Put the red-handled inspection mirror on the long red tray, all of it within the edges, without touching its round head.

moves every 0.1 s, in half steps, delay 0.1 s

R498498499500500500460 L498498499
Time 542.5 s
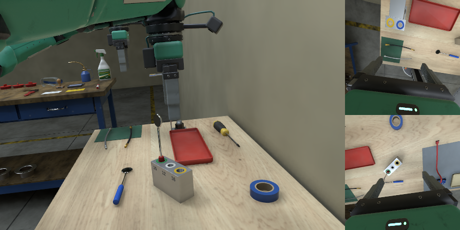C516 R496535375500600500508500400110e458491291 L455525485500600501510501400110e377483534

R489502498503498495460
R479510499505494488460
R467516500508490482464
R459522502511486477500
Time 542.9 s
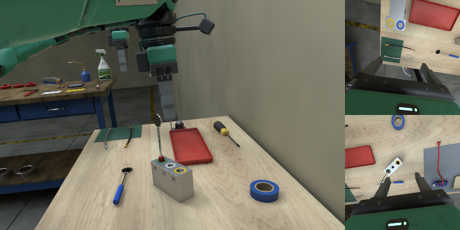C516 R493536375506600502511502401060e457492288 L455525485500600500510500400110e377483534

R456524507512484472500 L499496496
R459524508514484472500 L499498496
R465524507514484472500
R467524508514484472500
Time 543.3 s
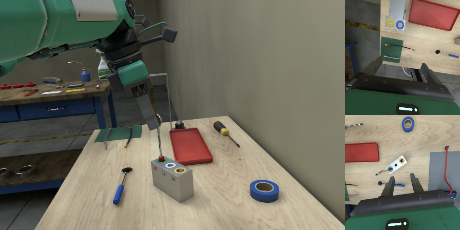C516 R484542377525596513524507403044e454495279 L455525485500600500510501400110e377483534

R471522509512484472500
R475522508512484472500
R478522512514484472500
R481520513514484472500
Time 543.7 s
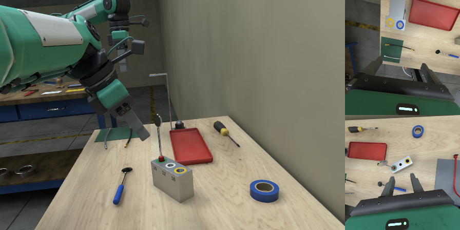C516 R479548379543587525537509408044e452500273 L455525485500600500510500400110e377483534

R484520512514484472500
R491518513514484472500
R493518514512484472500
R498518515512484472500
